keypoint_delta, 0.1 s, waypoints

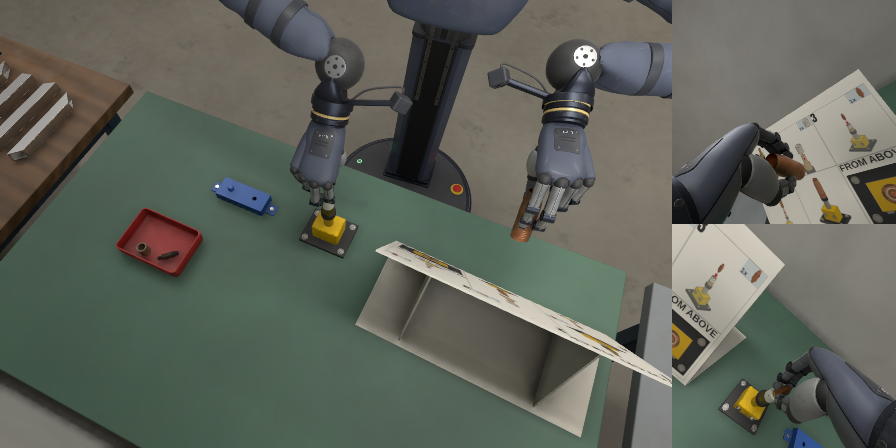R -12 669 401, 0 100 0, -33 0 -95, 2, tips 13 36 123, 24 53 125, 5 54 125, -10 42 56, -22 42 51. L 289 586 312, -10 88 -46, 17 47 86, 20, tips 14 -28 124, 24 -63 125, 6 -62 125, -10 -43 56, -22 -42 51. Camera 830, 0 89 45, 100 0 0

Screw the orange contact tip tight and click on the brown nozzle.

R500500500506500491492500513t506512497i498492497m500495497r500500500l501499500 L500500500496493487501507513t502483495i497512496m500506498r499500500l501501501
